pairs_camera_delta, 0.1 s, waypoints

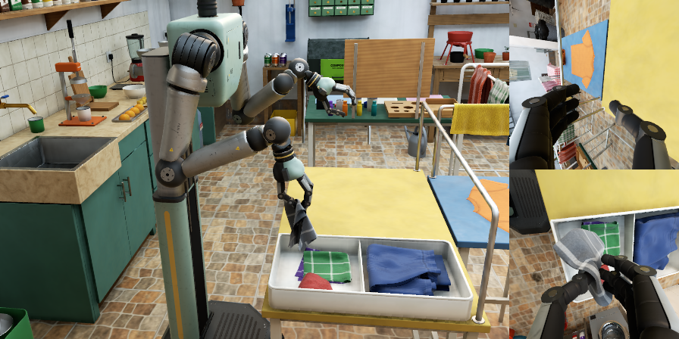R 128 101 1450, 27 91 32, 94 -19 -27, 0, tips 0 -7 144, 23 20 147, 0 11 147, -23 20 146. L 349 -237 1845, 79 61 7, -58 71 41, 45, tips 0 32 145, 23 -31 147, 0 -31 146, -23 -31 147. Base. Camera 869, -4 -93 -37

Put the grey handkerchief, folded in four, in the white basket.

R: position x=+0 y=+1 z=-1 rotation rx=+0.1 ry=-0.1 rz=+0.3 grip=+1 thumb thumb_x=+0 thumb_y=+3 thumb_z=-1 index index_x=+0 index_y=+0 index_z=+0 middle middle_x=+0 middle_y=-5 middle_z=-2 ring ring_x=+0 ring_y=+0 ring_z=+0 | L: position x=+0 y=+0 z=+0 rotation rx=+0.3 ry=+0.1 rz=+0.1 grip=-1 thumb thumb_x=+0 thumb_y=+1 thumb_z=+0 index index_x=+0 index_y=+0 index_z=+0 middle middle_x=+0 middle_y=+0 middle_z=+1 ring ring_x=+0 ring_y=+0 ring_z=+0 | base forward=+0 left=+1 turn_left=+0.0
